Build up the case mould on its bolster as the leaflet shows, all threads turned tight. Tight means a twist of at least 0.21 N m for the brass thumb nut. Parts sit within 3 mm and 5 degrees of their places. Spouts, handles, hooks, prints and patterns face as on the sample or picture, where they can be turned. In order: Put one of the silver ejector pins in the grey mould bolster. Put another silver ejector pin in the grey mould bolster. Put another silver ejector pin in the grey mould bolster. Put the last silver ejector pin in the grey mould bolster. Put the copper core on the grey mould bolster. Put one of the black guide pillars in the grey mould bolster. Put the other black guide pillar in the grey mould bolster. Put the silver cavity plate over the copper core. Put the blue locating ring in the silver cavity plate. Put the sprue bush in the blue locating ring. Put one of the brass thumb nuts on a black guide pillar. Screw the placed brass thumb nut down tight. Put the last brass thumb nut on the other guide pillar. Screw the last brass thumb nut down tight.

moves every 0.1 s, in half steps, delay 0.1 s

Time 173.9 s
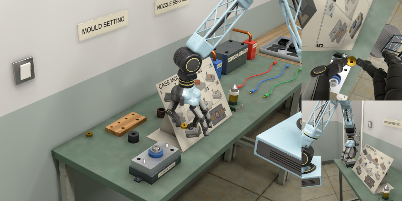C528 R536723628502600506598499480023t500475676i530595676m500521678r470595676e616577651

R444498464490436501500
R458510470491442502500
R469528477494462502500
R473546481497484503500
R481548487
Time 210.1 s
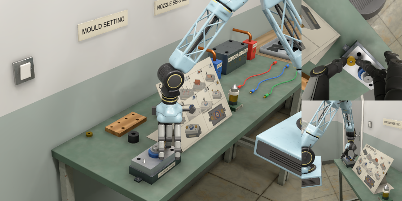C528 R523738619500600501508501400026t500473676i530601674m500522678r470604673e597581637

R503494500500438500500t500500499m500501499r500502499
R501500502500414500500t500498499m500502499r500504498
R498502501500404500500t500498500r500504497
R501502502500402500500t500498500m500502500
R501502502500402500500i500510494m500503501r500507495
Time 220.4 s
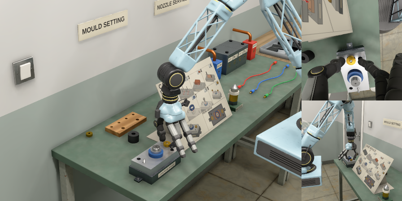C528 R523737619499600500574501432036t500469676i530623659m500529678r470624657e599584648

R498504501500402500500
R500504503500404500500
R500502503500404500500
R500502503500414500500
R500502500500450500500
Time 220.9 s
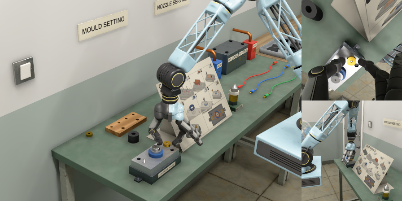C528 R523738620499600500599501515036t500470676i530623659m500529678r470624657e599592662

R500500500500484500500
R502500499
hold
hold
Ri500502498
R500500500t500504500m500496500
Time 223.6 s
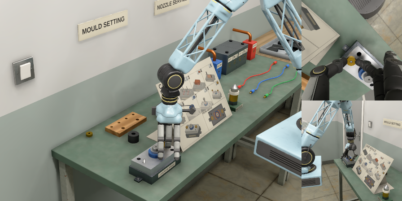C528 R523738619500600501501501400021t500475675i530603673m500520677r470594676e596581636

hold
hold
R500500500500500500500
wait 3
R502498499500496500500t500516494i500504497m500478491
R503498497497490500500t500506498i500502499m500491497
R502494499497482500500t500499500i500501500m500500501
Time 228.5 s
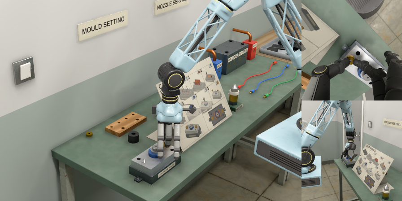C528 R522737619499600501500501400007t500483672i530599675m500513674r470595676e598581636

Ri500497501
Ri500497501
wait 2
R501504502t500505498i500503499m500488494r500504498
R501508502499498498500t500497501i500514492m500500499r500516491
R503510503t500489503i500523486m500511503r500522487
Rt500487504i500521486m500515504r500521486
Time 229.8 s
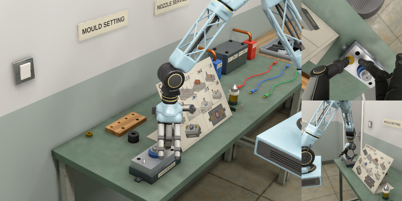C528 R523737618500600501501501400027t500479672i530624657m500529678r470625657e597581636

R502508506497494500500t500477506
R500500503500484500500t500495501
R502494499500470500500t500507499
R500496500500448500500t500510498
R500498503500422500500t500508498
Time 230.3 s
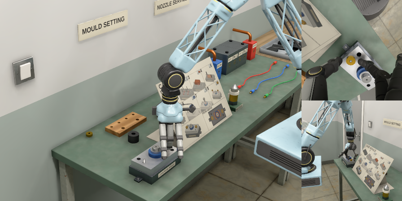C528 R523737619500600501518501402042t500463677i530625657m500529678r470624657e598582640

R501500502500406500500
R501502502500404500500
R501504502500404500500
R500502503500404500500t500501500
R500502503500404500500
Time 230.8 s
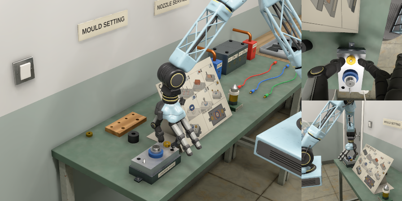C528 R523738619499600500587501451036t500469676i530625657m500529678r470624657e599587654

R500502503500404500500
R498504501500406500500
R498502501500436500500
R500502500500476500500
R502500499500496500500
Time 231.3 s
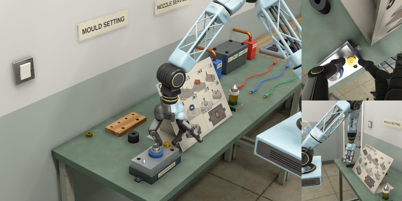C528 R522738620499600500597501523036t500469676i530625657m500529678r470625657e599594665

hold
hold
Rm500499500
R502500499500502500500t500504500m500496500
Rm500495500
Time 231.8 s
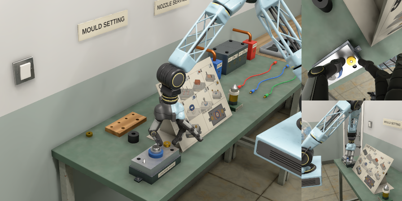C528 R523738620499600500597501524035t500470676i530625657m500528678r470624657e599593665

R500500500500502500500t500504500m500495500
R500500500500506500500t500503499m500495498
R500500500500512500500t500515495i500496503m500478491r500495504
R502500499500528500500t500526489i500493506m500462481r500493506
R502500499500548500500t500530486i500493506m500458476r500492506
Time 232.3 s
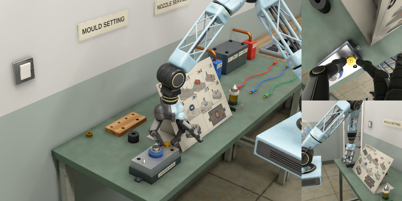C528 R523738620499600500599501516023t500475675i530622659m500521676r470622659e599592663

R502498499500570500500t500531485i500492506m500456474r500492506
R502498499500588500500t500528487i500492506m500460478r500492506
R503498497500596500500t500527488i500492506m500462479r500492505
R502500496500598500500t500525489i500492505m500463480r500492505
R500508500499598498500t500516494i500492505m500471485r500492505
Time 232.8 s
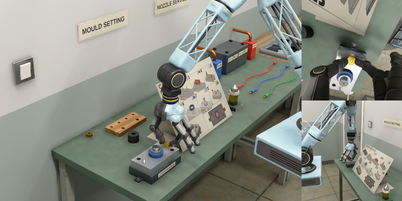C528 R523737619499600500583501444007t500483672i530611668m500513674r470610668e599585649

R498510501499596498500t500512495i500493504m500477488r500492505
R500510500500598500500t500506498i500492504m500485493r500492505
R500510500500598500500t500502500m500490496r500491504
R501510502499570498500t500500501i500494503m500494498r500493503
R504510502499530498500t500499501i500495502m500497499r500495502
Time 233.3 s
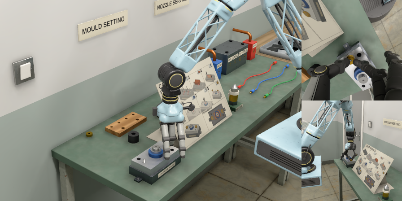C528 R522737619499600501508501400007t500483672i530599674m500513674r470597675e597581637

R504510502t500497502i500495502m500499500
Rt500496502i500497501m500501500
R500500500500500500500t500495502m500502501
hold
Rt500499502m500498501
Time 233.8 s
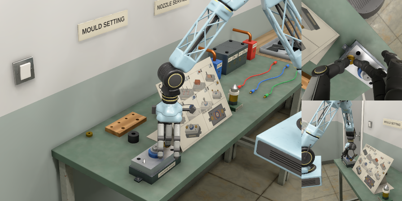C528 R522737619499600501500501400010t500482673i530594676m500515675r470594676e598581636

Rm500497500
Ri500501500m500498500r500501500
R500500500500500500500t500499501i500505498m500499500r500505498
Rt500500501i500505497m500499500r500506497
R500502500t500501500i500503499m500498499r500503499
Ri500499500m500498499r500499500
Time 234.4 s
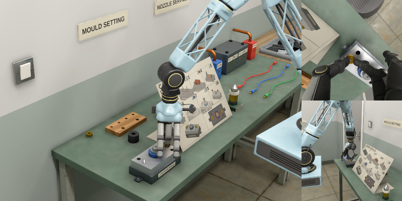C528 R522737619499600501500501400008t500482674i530599674m500513675r470599674e598581636

R500500500500500500500i500497501r500497501
Rt500502500i500497501m500496499r500497501
Ri500498501r500498501
hold
R501502502
R501508502497498497500t500497501i500508496m500502501r500508496
R504512502496496495500t500491502i500520489m500510502r500517491
R504512502496494498500t500487502i500522487m500515503r500522487
R504510502499490498500t500485503i500516489m500515503r500516489
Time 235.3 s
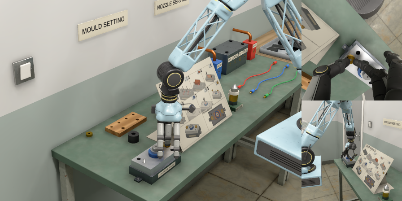C528 R522737619500600500502500400011t500483673i530608669m500517676r470607670e597581638

R504506502499476498500t500484503i500512490m500508501r500513489
R503506503499460498500t500483504i500508493r500509493
R502506506499432498500t500482504
R500502503500410500500t500494502
R500500503500400500500t500502500
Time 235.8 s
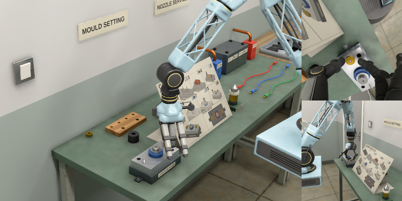C528 R523737619501600500542499409040t500465676i530624657m500528678r470625657e598584645

R501502502500398500500t500505499
R500504503500400500500t500505499
R501502502500404500500
R501502502500404500500
R501504502500404500500
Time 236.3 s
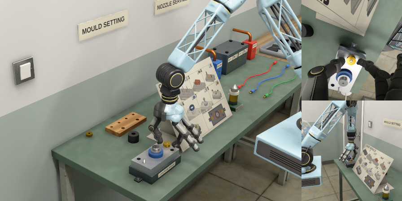C528 R523738619500600501598500480036t500469676i530624657m500528678r470625657e599590659

R501504502500426500500
R498500501500464500500
hold
R500500500
hold
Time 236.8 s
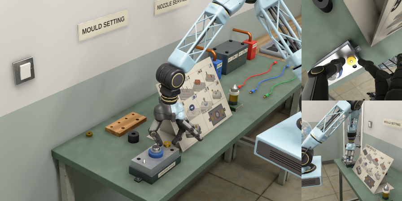C528 R523738620500600501597500524036t500469676i530624657m500528678r470625657e599594664

hold
Rt500502500m500498500
R502500499500502500500t500505500m500495500
Rt500505500m500495500
R500500500500502500500t500502500m500499500
R501500502500506500500t500509497i500498502m500486495r500497502
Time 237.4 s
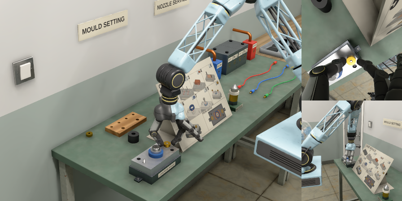C528 R523738620500600501597500522028t500473676i530624657m500524678r470625657e599594664

R501500502500512500500t500521492i500494505m500469486r500494505
R502500499500528500500t500531485i500493506m500457475r500493506
R502498499500548500500t500528487i500492506m500463480r500492506
R502498499500570500500t500528488i500492506m500463481r500492506
R502502499500588500500i500492506r500492506
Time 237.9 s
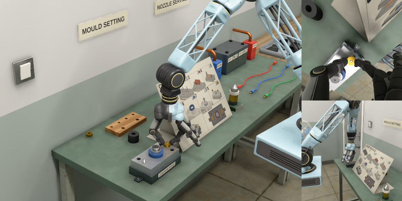C528 R523737619500600501599500487007t500484671i530615664m500514674r470615665e599590659

R499508498499596498500t500517493i500492505m500470484r500492505
R499508498499598498500t500513495i500492505m500475488r500492505
R499510498500600500500t500508498i500492505m500483493r500492505
R499510498500600500500t500502500i500492505m500491497r500492505
R499510498500602500500t500498502i500492504m500497500r500492504
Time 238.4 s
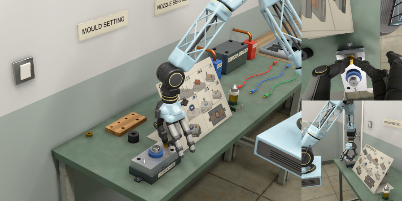C528 R523737619500600500549500413007t500484672i530603672m500514675r470603673e598584645

R502510499499600498500t500496502i500492504m500501501r500494503
R502510499499568498500t500495502m500503501
R503510500499528498500t500494503i500501500m500505502r500500499
Ri500506497m500506502r500505497
Rt500493503i500510494m500505502r500510495
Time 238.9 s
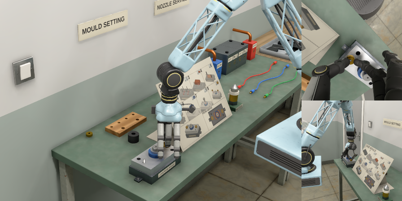C528 R522737619501600500501500400012t500483672i530599675m500517676r470598674e597582638

R500500500500500500500i500511493r500512494
Ri500511494r500510494
Rt500496502i500508495m500499500r500507495
Ri500505497r500505496
R500500500500500500500i500503498r500504497
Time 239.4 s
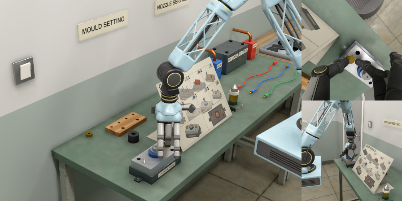C528 R522737618500600500501500400016t500480674i530613666m500519677r470613666e597581638

hold
Ri500501499
Ri500501499
hold
R500500500
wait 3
R501502502r500501499
R503508503t500496501i500503498m500503501r500504497
R504514502499498498500t500493501i500507495m500507501r500508494
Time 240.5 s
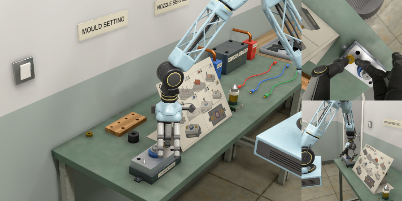C528 R522737619500600500501500400017t500479674i530617663m500519677r470616664e597581638

Rt500491502i500508493m500509501r500508493
Rt500490502r500506495
Rt500489503i500504496
Rt500492502
R500502500i500505496
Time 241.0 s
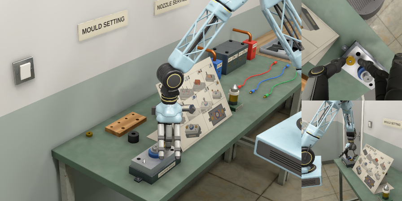C528 R523738619501600500501500400036t500468676i530621660m500528678r470625657e597582638

Rt500501500i500503497
R501496502500496500500i500503497
R501494502500488500500t500503499i500501499
R500494500500476500500
R500498500500458500500
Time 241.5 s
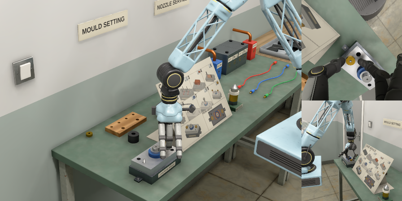C528 R523737619501600500511500401036t500469676i530625657m500528678r470625657e597582640

R501500502500430500500
R501500502500408500500
R500500503500400500500
R500502503500400500500
R500502503500402500500
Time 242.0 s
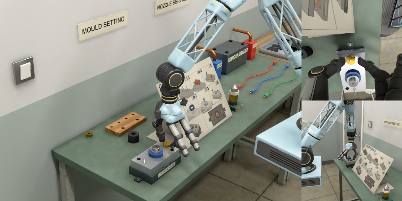C528 R523737619501600501580500440035t500470676i530625657m500528678r470625657e598586651

R501504502499402498500
R501504502499404498500
R500504503500406500500
R500502503500430500500
R500500500500468500500
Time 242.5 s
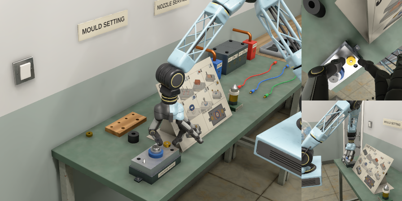C528 R523738620501600501598499520035t500470676i530625657m500528678r470625657e599594664

hold
hold
Rm500499500
Rt500504500m500496500
R500502500t500505500m500494500
R500502500500502500500t500505500
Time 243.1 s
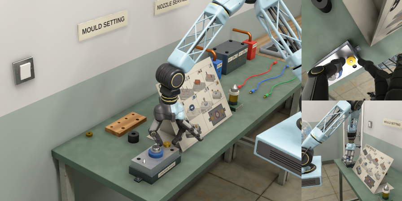C528 R523738620501600501597499523032t500471676i530625657m500526678r470625657e599594665

Rt500504499i500499501m500494498r500499501
R503500500500506500500t500512495i500494505m500481492r500494505
R503500500500512500500t500520492i500493506m500470486r500493506
R502498499500528500500t500520492i500493506r500492506
R502498499500546500500t500523490i500492506m500467484r500492506
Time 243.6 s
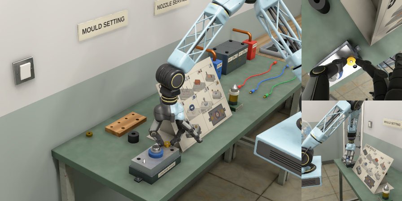C528 R523738620501600501599499516022t500475675i530620661m500520677r470619661e598593663

R502498499500566500500i500492506r500492506
R500498497500580500500t500524490i500492506m500467484r500492505
R500500497500586500500i500492505r500492505
R500500497500586500500t500523491i500492505m500468485r500492505
R500506497500588500500t500517494i500494504m500475489r500492505
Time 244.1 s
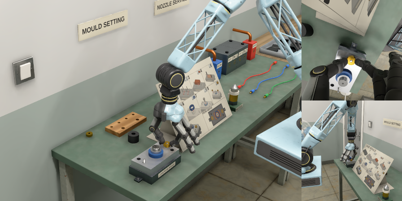C528 R523737619501600500586500449007t500483672i530607670m500513675r470607670e598587652

R497510500500588500500t500510497i500493504m500480491r500492505
R499510498500586500500t500504499i500495502m500488495r500493504
R500510500499580498500t500501501i500498501m500493498
R500510500499550498500t500498501i500497501m500497499
Rt500497502i500496502m500500501
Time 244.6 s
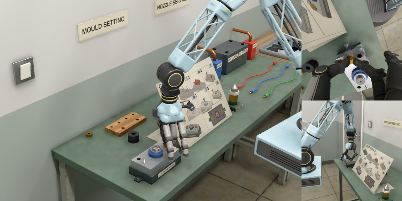C528 R522737619501600500526500403007t500483672i530601674m500513675r470597676e597583642

R503510500500502500500t500495502i500498501m500502501r500500499
Rt500495503i500502499m500504502r500503498
Rt500494503i500507496m500505502r500508496
R500500500500500500500t500494503i500510494m500506502r500511494
Ri500510494r500510494
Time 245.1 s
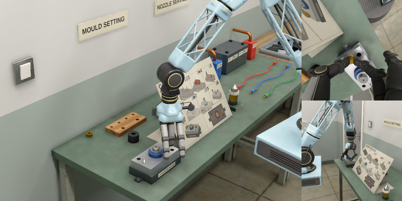C528 R522737619500600501523501403011t500482673i530602673m500517676r470602673e598582641

Rt500496502i500508495m500501500r500508495
Ri500506496r500506496
hold
R500500500500500500500i500503498
Rr500502499
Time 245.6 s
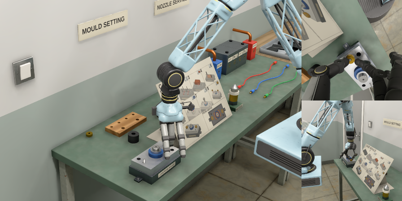C528 R522737618500600501522501402015t500480674i530612667m500519677r470612667e598582640

Rt500498501
hold
R500500500500500500500
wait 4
R501506502499498498500t500497501i500503498m500502501r500502498
R503512503t500494501i500507495m500506501r500506495
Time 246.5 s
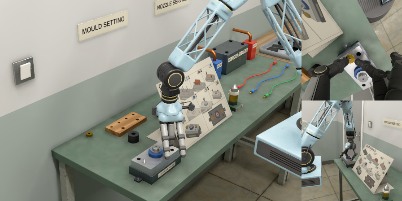C528 R522736618500600501522501402016t500479675i530613666m500519677r470614666e598582641

R503514503497498500500t500491501i500510492m500509501r500510492
Rt500490502i500509493r500509493
Rt500488503
Rt500487503
Rt500490502
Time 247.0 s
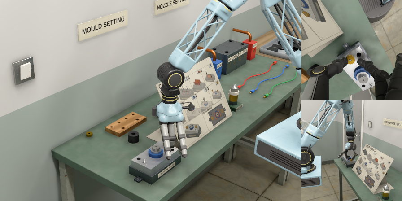C528 R523738619500600500523500403033t500471675i530625657m500527678r470625657e597583642

Rt500497501
R500496500500496500500t500502500
R500496503500492500500
R500496503500482500500
R500496500500468500500t500502500
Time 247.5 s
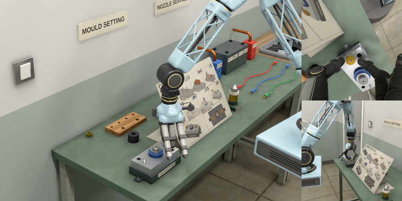C528 R523738619500600500527500404036t500468676i530625657m500528678r470625657e597583643

R500500500500444500500
R501502502502422499500
R503504503502412499500
R501504502500410500500
R501504502499408498500
